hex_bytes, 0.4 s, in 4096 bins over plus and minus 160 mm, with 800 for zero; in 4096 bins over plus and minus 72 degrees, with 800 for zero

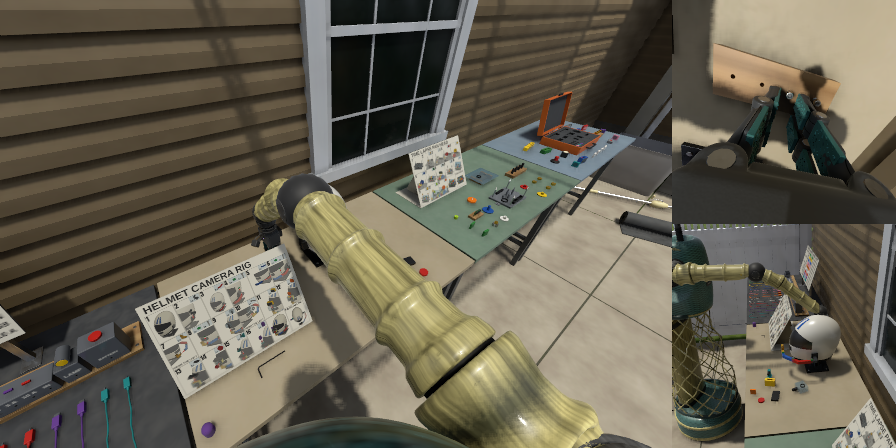R -265 822 773, -1 100 1, -63 -1 78, 21. Base. Head -15 40. Camera 1684, 0 64 77, 100 0 0

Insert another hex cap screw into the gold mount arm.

8018008018047FC7FBFBF800800800800800
